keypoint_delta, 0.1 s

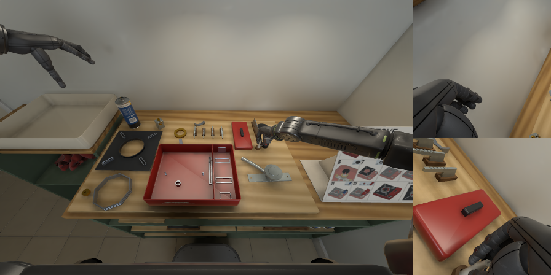R 257 504 422, 0 100 0, -25 0 97, 4, tips 12 29 104, 20 45 106, 5 46 105, -8 34 49, -18 33 44. L -360 162 390, 16 95 26, -50 31 -81, 81, tips 13 10 103, 18 -89 104, 3 -90 105, -11 -90 102, -24 -88 86. Base. Head 0 48. Camera 570, 0 74 67, 100 0 0

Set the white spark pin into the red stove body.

R490472494499500505500500495t501511497i498494498m500495498r500501498l500501499 L500500499500500501500499501 B500500500
